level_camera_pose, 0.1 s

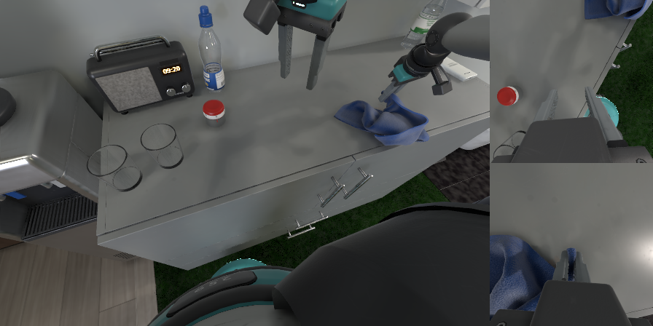R 440 405 502, 14 94 32, 95 -22 23, 7. L 94 208 315, 16 96 21, 78 1 -62, 42. Camera 1299, 0 84 54, 100 0 0
R610601375514594532595478523007 L524552329516596521578501438042

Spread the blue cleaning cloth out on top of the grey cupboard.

R608601373514594532595478523006
